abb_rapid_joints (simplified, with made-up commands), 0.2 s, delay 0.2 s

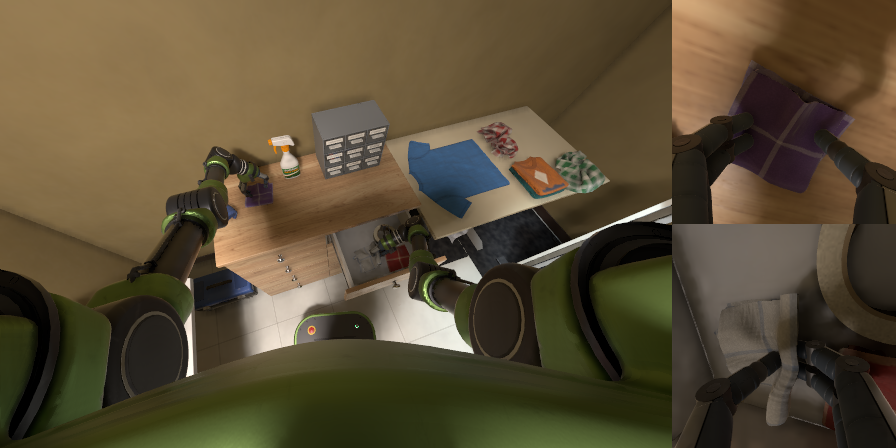R joints 20 15 45 48 -100 47, 431 -214 29, -9 36 -93, 23 -90 -37, 3, tips 0 -10 144, 12 11 146, -12 10 146. L joints 13 50 21 43 -66 88, 722 302 186, 0 0 -100, 47 -88 0, 60, tips 0 39 146, 12 -38 146, -12 -38 146. Torso joints 728. Base. Camera 99 -5 1015, 45 -4 -89, -8 -100 0
T_ROB_R: MoveAbsJ [19.7,14.5,45.3,48.1,-100.3,46.8], v10, fine, tool0;
T_ROB_R: g_MoveTo 3.3;
T_ROB_R: Set_thumb [0.0,-10.0,144.1];
T_ROB_R: Set_index [11.5,10.8,146.3];
T_ROB_R: Set_middle [-11.5,10.1,146.1];
T_ROB_L: MoveAbsJ [13.4,50.1,20.6,43.2,-66.2,88.1], v10, fine, tool0;
T_ROB_L: g_MoveTo 59.7;
T_ROB_L: Set_thumb [0.0,39.1,145.5];
T_ROB_L: Set_index [11.5,-37.9,146.2];
T_ROB_L: Set_middle [-11.5,-37.6,146.3];
Set_torso [727.9];
Set_base [0.0,0.0,0.0];

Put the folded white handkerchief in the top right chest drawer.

T_ROB_R: MoveAbsJ [18.0,10.2,55.3,44.0,-98.4,51.1], v200, fine, tool0;
T_ROB_R: g_MoveTo 30.7;
T_ROB_R: Set_thumb [0.0,-24.7,145.4];
T_ROB_R: Set_index [11.5,23.2,146.5];
T_ROB_R: Set_middle [-11.5,23.4,146.1];
T_ROB_L: MoveAbsJ [13.4,50.2,20.6,43.2,-66.2,88.0], v10, fine, tool0;
T_ROB_L: g_MoveTo 59.9;
T_ROB_L: Set_thumb [0.0,38.8,145.2];
T_ROB_L: Set_index [11.5,-38.3,146.2];
T_ROB_L: Set_middle [-11.5,-38.3,146.3];
